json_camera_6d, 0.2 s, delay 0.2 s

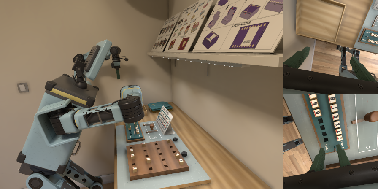R -58 190 1114, 7 97 24, 99 -10 11, 32. L -191 -144 1481, 8 97 24, 16 22 -96, 110. Base. Camera 554, -8 -97 -24
{"right": {"position": [-0.058, 0.190, 1.114], "rotation": [-0.137, -0.232, 0.963, 0.988, -0.105, 0.115], "gripper": 0.032}, "left": {"position": [-0.191, -0.144, 1.481], "rotation": [0.984, -0.116, 0.137, 0.160, 0.225, -0.961], "gripper": 0.110}, "base": [0.000, 0.000, 0.000]}

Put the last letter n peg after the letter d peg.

{"right": {"position": [-0.030, 0.211, 1.023], "rotation": [-0.136, -0.228, 0.964, 0.988, -0.104, 0.115], "gripper": 0.032}, "left": {"position": [-0.191, -0.144, 1.481], "rotation": [0.984, -0.115, 0.137, 0.160, 0.226, -0.961], "gripper": 0.110}, "base": [0.000, 0.000, 0.000]}
